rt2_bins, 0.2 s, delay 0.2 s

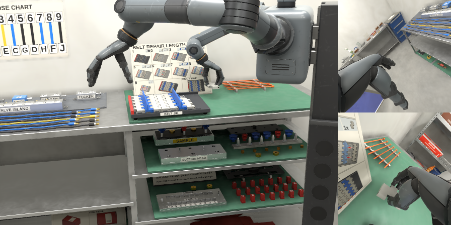R 440 -461 87, 1 0 -100, -83 -56 -1, 32, tips 17 24 123, 26 72 125, 6 72 124, -14 67 121. L 542 403 303, 0 0 -100, -92 -39 0, 96, tips 17 13 122, 29 -106 123, 6 -107 125, -18 -107 121. Base. Camera -87 1515 598, 35 -89 -31, -93 -35 -3

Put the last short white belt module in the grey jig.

0 148 157 126 128 127 120 209 128 128 128 128 128 128 128 128 128 128 128 128 128 128 128 128 128 128 0 128 128 128 128 128 128 128 128 128 128 128 128 128 128 128
